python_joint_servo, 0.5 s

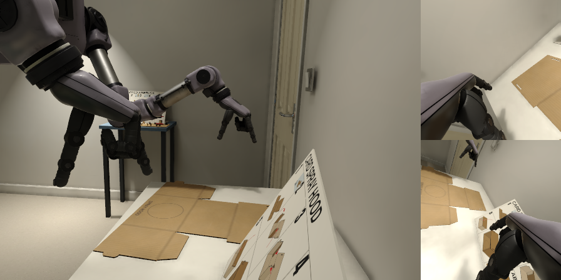R joints 12 52 111 70 -81 -26, 489 -416 255, 2 -6 -100, 72 69 -3, 72, tips 15 -12 123, 26 105 125, 5 43 74, -11 40 66, -27 37 59. L joints 23 -11 97 -10 -84 -1, 586 210 196, 0 0 -100, -100 0 0, 71, tips 15 12 123, 26 -105 125, 5 -43 74, -11 -40 66, -27 -37 59. Torso joints 696. Base. Camera 707 -772 385, -21 96 -20, 98 22 3
right.servo_j([0.203, 0.903, 1.932, 1.214, -1.405, -0.446])
right.gripper.move(0.072)
right.move_thumb(0.015, -0.012, 0.123)
right.move_index(0.026, 0.105, 0.125)
right.move_middle(0.005, 0.043, 0.074)
right.move_ring(-0.011, 0.040, 0.066)
right.move_little(-0.027, 0.037, 0.059)
left.servo_j([0.408, -0.184, 1.700, -0.181, -1.460, -0.023])
left.gripper.move(0.071)
left.move_thumb(0.015, 0.012, 0.123)
left.move_index(0.026, -0.105, 0.125)
left.move_middle(0.005, -0.043, 0.074)
left.move_ring(-0.011, -0.040, 0.066)
left.move_little(-0.027, -0.037, 0.059)
torso.move(0.696)
base.move(0.000, 0.000, 0.000)

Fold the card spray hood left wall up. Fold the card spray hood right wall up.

right.servo_j([0.218, 0.554, 1.793, 1.151, -1.593, -0.910])
right.gripper.move(0.071)
right.move_index(0.026, 0.104, 0.124)
right.move_ring(-0.011, 0.040, 0.067)
left.servo_j([0.408, -0.184, 1.700, -0.180, -1.460, -0.023])
left.gripper.move(0.072)
left.move_index(0.026, -0.104, 0.124)
left.move_ring(-0.011, -0.040, 0.067)
